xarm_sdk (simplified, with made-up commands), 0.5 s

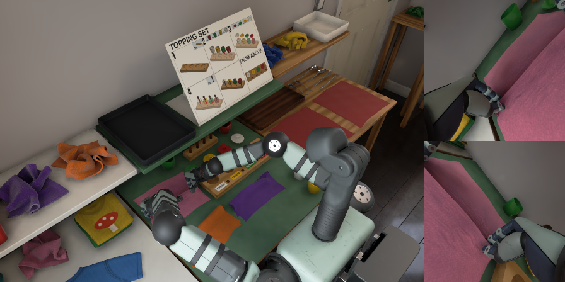R 627 0 13, 0 0 -100, 100 -1 0, 0, tips 14 26 104, 19 37 104, 3 40 105, -11 38 102. L 630 199 13, 0 0 -100, -100 1 0, 0, tips 12 -32 105, 17 -43 105, 2 -41 105, -10 -38 103. Base. Camera -126 573 1165, 54 -49 -69, -68 -73 -1
right.set_servo_cartesian([627.0, -0.1, 13.0, 179.9, -0.2, 89.5])
right.set_gripper_position(0)
right.move_thumb(13.6, 26.0, 103.9)
right.move_index(19.5, 37.1, 103.8)
right.move_middle(2.8, 40.1, 105.0)
right.move_ring(-10.8, 37.7, 102.3)
left.set_servo_cartesian([630.3, 199.3, 13.0, 179.9, 0.0, -90.7])
left.set_gripper_position(0)
left.move_thumb(12.5, -31.9, 104.9)
left.move_index(17.0, -42.6, 105.4)
left.move_middle(1.9, -41.2, 105.0)
left.move_ring(-10.1, -38.5, 102.5)
base.move(0.0, 0.0, 0.0)

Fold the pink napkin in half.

right.set_servo_cartesian([626.2, -0.9, 8.8, 180.2, 0.0, 89.5])
right.move_thumb(17.2, 63.2, 84.6)
right.move_index(13.9, 18.7, 92.3)
right.move_middle(4.6, 26.8, 98.0)
left.set_servo_cartesian([629.5, 200.3, 9.2, 179.7, 0.1, -90.7])
left.move_thumb(18.5, -69.6, 82.2)
left.move_index(15.6, -20.7, 93.4)
left.move_middle(4.2, -30.4, 98.2)
left.move_ring(-10.1, -38.4, 102.5)
